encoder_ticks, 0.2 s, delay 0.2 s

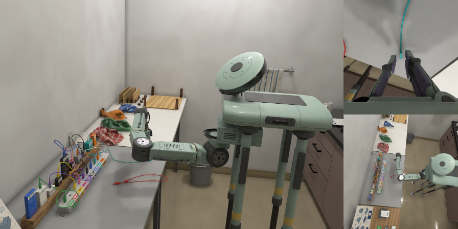R joints -20 93 80 102 -103 -96 67, 623 -273 883, -13 -7 -99, 49 -87 0, 22. Torso joints 620. Base. Camera 281 1556 1734, 10 -94 -31, -99 -12 4
1819,3110,2955,3213,874,953,2808,22,620,0,0,2048

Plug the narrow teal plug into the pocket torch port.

1814,3077,2995,3230,914,987,2796,22,617,0,0,2048
